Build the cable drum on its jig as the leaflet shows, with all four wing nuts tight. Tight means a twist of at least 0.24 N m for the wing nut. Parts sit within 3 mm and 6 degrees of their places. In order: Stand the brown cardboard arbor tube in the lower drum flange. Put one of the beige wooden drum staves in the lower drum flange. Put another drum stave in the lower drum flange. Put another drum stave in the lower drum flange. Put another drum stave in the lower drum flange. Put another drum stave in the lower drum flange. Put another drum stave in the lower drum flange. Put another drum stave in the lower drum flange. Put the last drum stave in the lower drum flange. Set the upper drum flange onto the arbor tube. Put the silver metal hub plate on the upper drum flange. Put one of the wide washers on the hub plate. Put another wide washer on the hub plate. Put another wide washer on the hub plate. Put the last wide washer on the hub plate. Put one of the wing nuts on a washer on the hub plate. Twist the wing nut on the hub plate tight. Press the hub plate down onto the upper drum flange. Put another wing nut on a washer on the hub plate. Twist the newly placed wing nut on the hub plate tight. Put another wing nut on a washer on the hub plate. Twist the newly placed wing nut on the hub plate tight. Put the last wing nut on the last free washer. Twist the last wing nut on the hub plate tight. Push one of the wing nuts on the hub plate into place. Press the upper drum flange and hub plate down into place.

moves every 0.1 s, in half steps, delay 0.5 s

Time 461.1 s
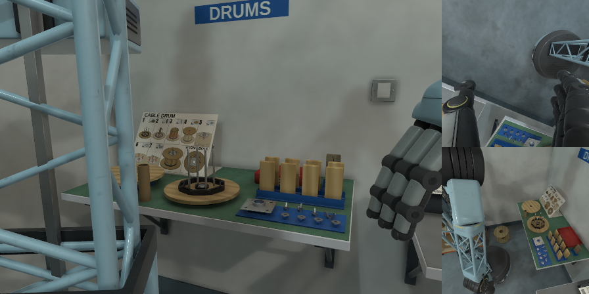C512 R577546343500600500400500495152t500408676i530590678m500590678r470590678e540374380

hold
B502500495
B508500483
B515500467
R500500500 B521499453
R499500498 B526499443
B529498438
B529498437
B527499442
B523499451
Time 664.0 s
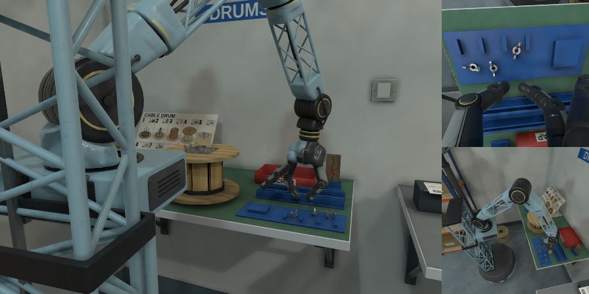C512 R565593492494600504413493549017t500477676i530621661m500517678r470624657e519430444

R472488440500542500500e470466483
R470498442500542500500
R479510458500530500500
R489514478500516500500
R496508493
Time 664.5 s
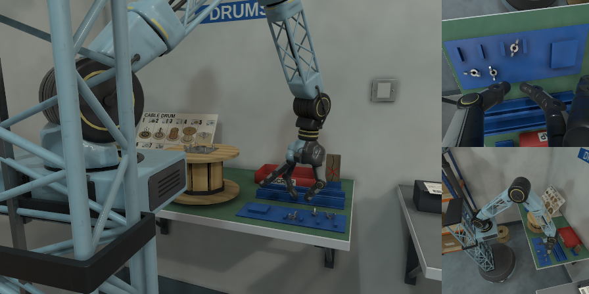C512 R564592490494600504416493554017t500478676i530622659m500519678r470625657e518429443

hold
hold
R500500500
R499504498t500501500i500502498m500499500
R496518493498502501500t500504500m500495500
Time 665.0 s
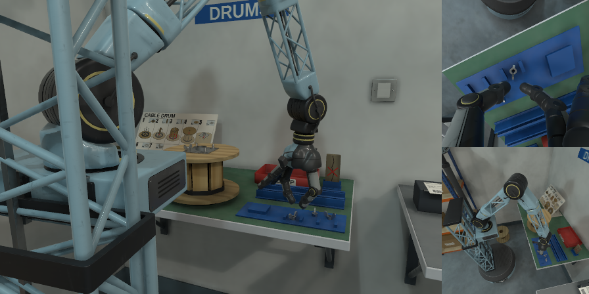C512 R558593478496600506436493577017t500479676i530623659m500519678r470625657e514424440

R496532488498504501500
R498534491500504500500t500504500i500502498m500495500
R499526496t500504500m500495500
R497516500t500503501m500495500
Rt500502501m500495500
R495514504t500502501m500495500
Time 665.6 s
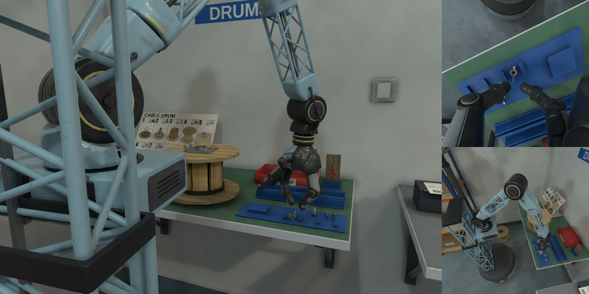C512 R558594477495600506436493577014t500480676i530623659m500517678r470625657e515425441

Rt500498501m500499500
Rt500502500i500502498m500493497r500498502
Rt500506498i500498502m500487494r500493506
R495508504t500510496i500494505m500483491
R495500504i500492506r500492506
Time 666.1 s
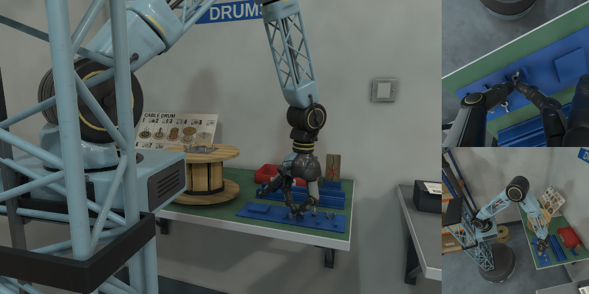C512 R558599475496600505438494578002t500485675i530622660m500510678r470625657e517427442

R494478505501502502500i500492506r500492506
R490450510501506502500i500493505m500485493r500492506
R473420527500518500500i500493505r500492505
R456404544500532500500i500494504r500492505
R443398554500538500500r500492505e394442506
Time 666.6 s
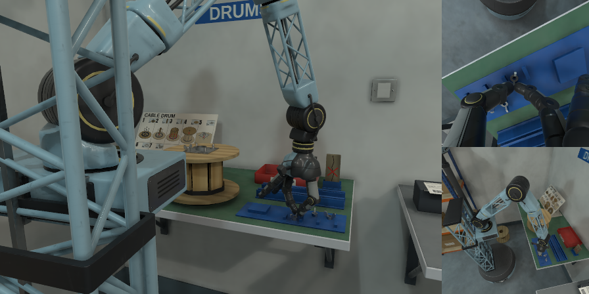C512 R558599475497600505438494578000t500485675i530620661m500507678r470621660e517427442

R442400555498540501500i500499500r500492505
R440402559498540501500i500499500r500492504
R441404561498540501500i500498501
R438412561500540500500i500495503r500496502
R437424565500540500500i500495503r500497501
